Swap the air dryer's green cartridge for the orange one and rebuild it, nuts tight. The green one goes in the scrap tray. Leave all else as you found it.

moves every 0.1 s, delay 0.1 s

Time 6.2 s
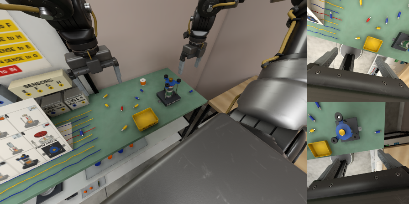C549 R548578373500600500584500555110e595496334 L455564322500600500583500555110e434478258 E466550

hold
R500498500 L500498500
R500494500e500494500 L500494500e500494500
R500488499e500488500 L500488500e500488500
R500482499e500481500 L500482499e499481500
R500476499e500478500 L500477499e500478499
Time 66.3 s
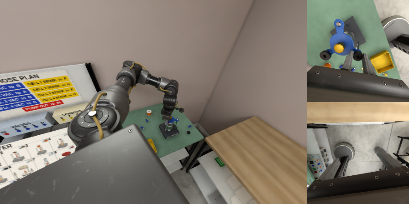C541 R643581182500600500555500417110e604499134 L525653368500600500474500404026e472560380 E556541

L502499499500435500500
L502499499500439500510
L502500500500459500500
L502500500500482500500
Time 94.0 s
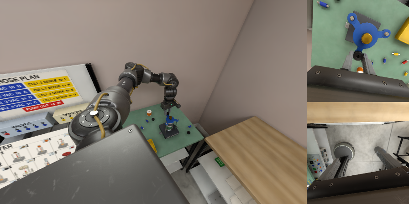C541 R643582182500600500555500417110e604499134 L529654391500600500420500441027e474562380 E556541

L502500498499435500500
L502500499500435500500e502500500
L502500499500435500500
L503500499500435500500e503496500
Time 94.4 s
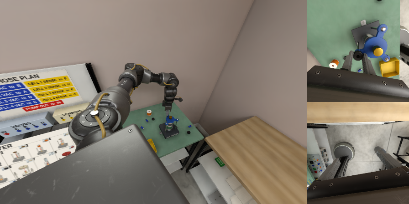C541 R643581182500600500555500417110e604499134 L529654391500600500494500400027e474563380 E556541

L503500499500435500500
L503500500500436500500
L502500500500439500510
L502500500500459500500
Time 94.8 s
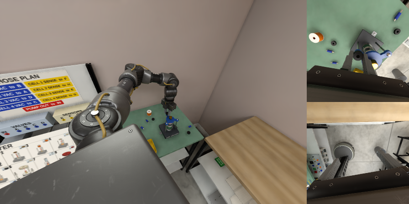C541 R643581182500600500555500417110e604499134 L529654391499600500572500431027e474564380 E556541

hold
hold
L500500500500504500500
L499500500500524500500
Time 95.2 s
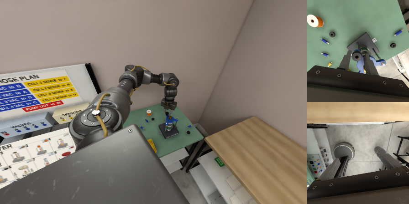C541 R643581182500600500555500417110e603499134 L529654391500600500587500451037e474565380 E556541

L500500500500547500500e501492500
L500500500500561500500
L501499500500564499500
L500500500500565500500
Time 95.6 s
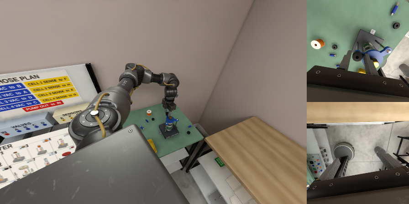C541 R643582182500600500555500417110e604499134 L529654391500600500543500410037e475563380 E556541

L499500500500565500500
L500500500500565500500e502491500
L500499500500565500500
L500499500500565500500
